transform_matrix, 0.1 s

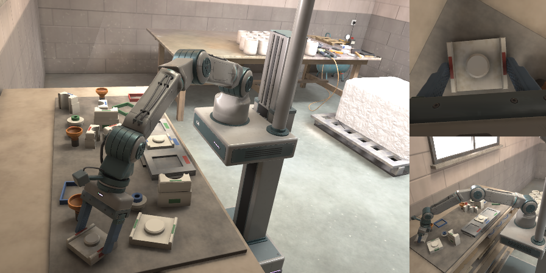R 654 521 39, 36 22 -91, 53 -85 0, 83. Base. Camera 698 1131 614, -38 -81 -45, -92 38 10
matrix: 0.768 0.532 0.355 0.654 0.483 -0.847 0.223 0.521 0.420 0.000 -0.908 0.039; gripper: 0.083
base: 0.000 0.000 0.000

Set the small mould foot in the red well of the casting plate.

matrix: 0.755 0.554 0.349 0.647 0.503 -0.832 0.232 0.514 0.420 0.000 -0.908 0.066; gripper: 0.072
